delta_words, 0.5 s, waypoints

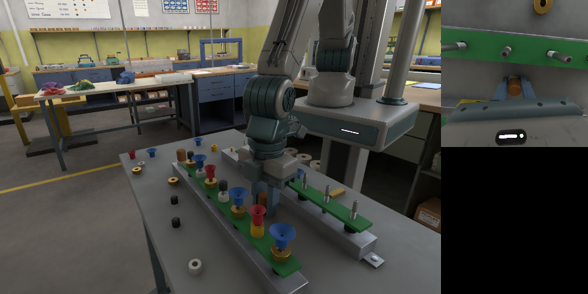R 78 312 411, 0 100 -1, 63 0 -78, 27. Base. Camera 326, -1 40 92, 100 4 0

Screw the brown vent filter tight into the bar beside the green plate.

R left 15 up 81 away 71 ccw 39 close 5 B500500500
